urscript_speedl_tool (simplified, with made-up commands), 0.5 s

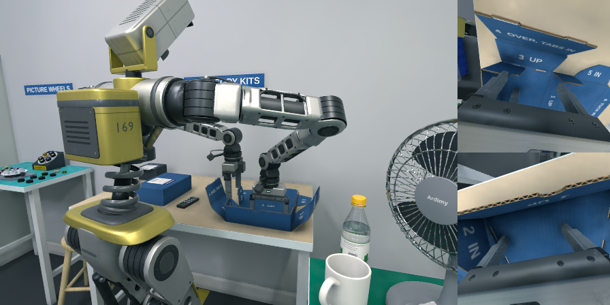R 139 401 842, 0 100 0, -94 0 34, 107. L 16 323 921, 3 100 6, 34 -6 94, 101. Base. Camera 415, 0 19 98, 100 1 0

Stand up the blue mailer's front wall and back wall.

right: speedl(in_tool([0.000, 0.000, 0.000, 0.00, 0.00, 0.00]), a=5)
right: rq_move(6)
left: speedl(in_tool([0.006, 0.143, -0.023, 0.33, 0.00, 0.00]), a=5)
left: rq_move(0)
set_base([0.000, 0.000, 0.000])
